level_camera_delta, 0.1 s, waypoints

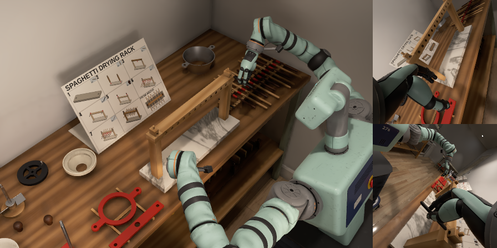R 223 984 1173, -5 99 -10, -61 -11 -78, 4, tips 13 33 105, 18 50 106, 3 48 106. L -25 1044 785, 1 100 0, 33 0 -95, 56, tips 12 -5 104, 18 -74 105, 4 -74 106. Base. Camera 1250, 0 72 70, 100 -1 0

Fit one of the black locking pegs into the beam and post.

R498500503500496500496t499507498i500498499m500495498 L500499501500499500500t500500500i500500500m500499500 B499500500
